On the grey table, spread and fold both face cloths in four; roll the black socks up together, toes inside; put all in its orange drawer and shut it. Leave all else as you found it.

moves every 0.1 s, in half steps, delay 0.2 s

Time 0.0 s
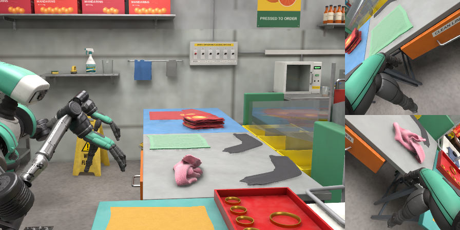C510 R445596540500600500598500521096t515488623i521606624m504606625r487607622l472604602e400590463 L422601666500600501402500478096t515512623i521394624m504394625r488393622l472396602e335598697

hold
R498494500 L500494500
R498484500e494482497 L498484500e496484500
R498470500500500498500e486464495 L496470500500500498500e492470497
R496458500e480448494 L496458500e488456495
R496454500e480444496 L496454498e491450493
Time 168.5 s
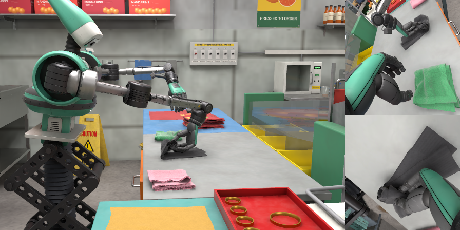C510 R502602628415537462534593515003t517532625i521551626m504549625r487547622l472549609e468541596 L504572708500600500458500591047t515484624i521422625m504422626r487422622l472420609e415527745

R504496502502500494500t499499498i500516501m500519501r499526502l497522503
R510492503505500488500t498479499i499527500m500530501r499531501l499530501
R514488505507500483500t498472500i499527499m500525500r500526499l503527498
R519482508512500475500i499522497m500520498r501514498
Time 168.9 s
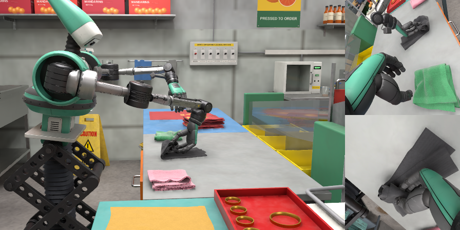C510 R503601629417541463538591516020t516530624i522565627m504565626r486569624l469569612e471541590 L504572708500600500458500591047t515484624i521422625m504422626r487422622l472420609e415527745

R521474508517500465500t499491500i500509499m500519498r501507498l502507498
R514462505519500459500t500499500i500502500m500516498l501503499
R500454500520500455500t500502500m500506500
R490450495522500452500m500496501
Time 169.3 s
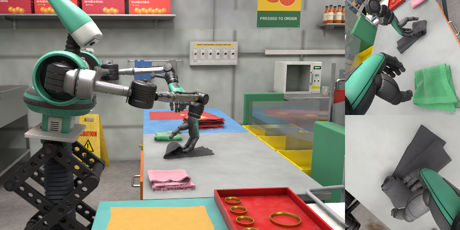C510 R507596630429563468558578525064t515509624i521585625m504589624r487583622l472585609e476538573 L504572708500600500458500591047t515484624i521422625m504422626r487422622l472420609e415528745

R483450493524498450500m500492502
R477458492522502448500
R474472494519510445500
R473486492517516445500
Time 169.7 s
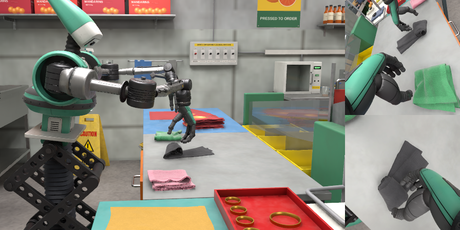C510 R505587629458589481582546535059t515510624i521583626m504584625r487584621l473586609e475534550 L504572708500600500458500591047t515484624i521422625m504422626r487422622l472420609e415527745

R473496492517518445500
R471502492517518445500e483506458
R471506492517518445500e486512473
R474504494516516449500e489518485
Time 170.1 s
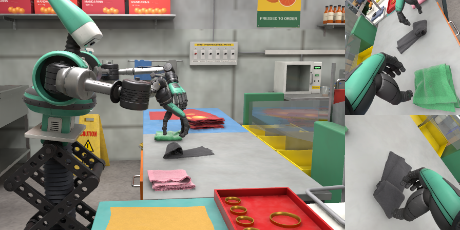C510 R501586628495600496596506526058t515510624i521583626m504583625r487584621l473586609e472535538 L504572708500600500458500591047t515484624i521422625m504422626r487422622l472420609e415527745

R478506496513514459500e494522498
R486504497508510473500
hold
hold
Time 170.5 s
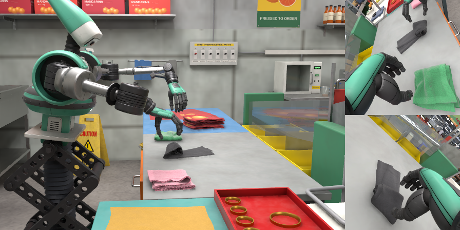C510 R498587627525597504596475515058t515510624i521583626m504583625r487584621l473586609e470538536 L504572708500600500458500591047t515484624i521422625m504422626r487422622l472420609e415527745

hold
R500514500500504500500
R502538500500510500500
R506560500500514500500
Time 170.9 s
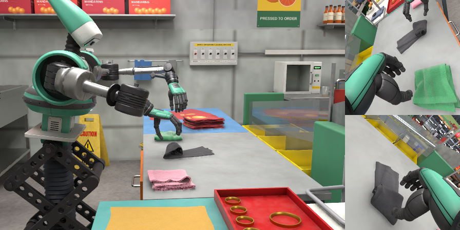C510 R498588627526596504595474514058t515510624i521583626m504583625r487584621l473586609e470539537 L504572708500600500458500591047t515484624i521422625m504422626r487422622l472420609e415527745

R508568501500518498500
R506562500500516498500
R504544500500512498500
R502526500
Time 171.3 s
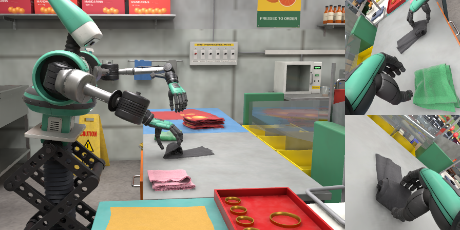C510 R499601627527596501596473503058t515510624i521583626m504583625r487584621l473586609e469547542 L504572708500600500458500591047t515484624i521422625m504422626r487422622l472420609e415527745

R500512500
R500504500
hold
hold
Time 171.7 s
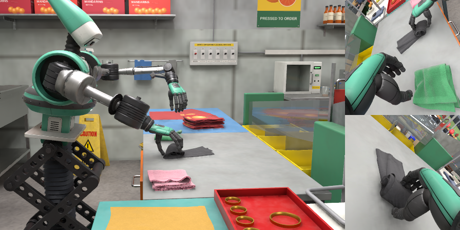C510 R500605627527596500596473500058t515510624i521583626m504584625r487584621l473586609e469549543 L504572708500600500458500591047t515484624i521422625m504422626r487422622l472420609e415527745

hold
hold
R500504500
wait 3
Rt501503501i500497500m500496500r500497500l500497500
R502502498t501505500i500495500m500495500r500495500l500495500
R504504498m500495500r500495500
Rt500504500i500495500m500495500r500495500l500496500
R502500500t500504500i500495500m500495500r500495500l500496500
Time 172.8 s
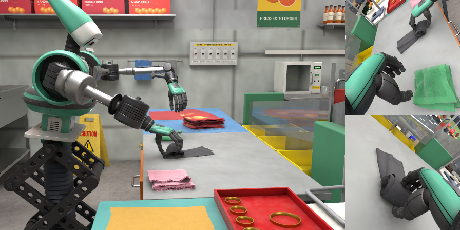C510 R500605627527596500596473500052t515513625i521580626m504580625r487580621l473582609e469550543 L504572708500600500458500591047t515484624i521422625m504422626r487422622l472420609e415527745

R504502500t500504500i500494500m500495500r500495500l500496500
R506502500t500504500i500494500m500495500r500495500l500496500
Rt500504500i500494500m500495500r500495500l500496500
R502502500t500504500i500494500m500495500r500495500l500496500
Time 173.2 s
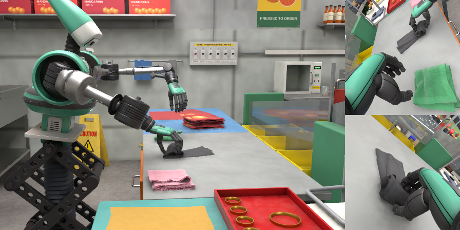C510 R501605627527596500596473500042t515518624i521574626m504575625r487575621l473577609e469550543 L504572708500600500458500591047t515484624i521422625m504422626r487422622l472420609e415527745

R504502500t500504500i500493500m500495500r500495500l500496500
Rt500504500i500493500m500494500r500495500l500495500
R502502500t500505500i500493500m500494500r500495500l500495500
R504502500t500505500i500492499m500494500r500495500l500495500
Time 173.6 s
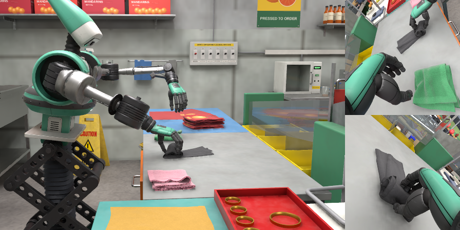C510 R502605627527596500596473500033t515521624i521568626m504570626r487569622l473572609e469550543 L504572708500600500458500591047t515484624i521422625m504422626r487422622l472420609e415527745

Rt500505500i500492499m500494500r500495500l500495500
R502504498t500506499i500492499m500494499r500495500l500495500
R502504498t500507499i500493499m500494499r500495500l500495500
R504504498i500492499m500494499r500495500l500495500
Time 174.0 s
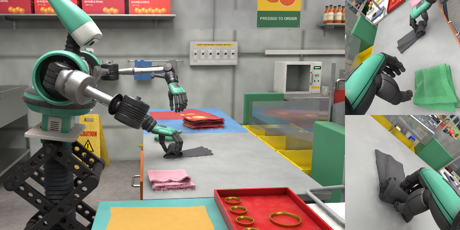C510 R502605627528596500596472500023t515525625i521561626m504564626r487562622l473565609e469549543 L504572708500600500458500591047t515484624i521422625m504422626r487422622l472420609e415527745

Rt500506500i500497499m500494500r500494500l500495500
R502504500t500501500m500494500r500494500l500495500
R502504500t501511498i499492498m500497499r500494500l500493500
R502506498t503527491i498483494m501493496r501495499
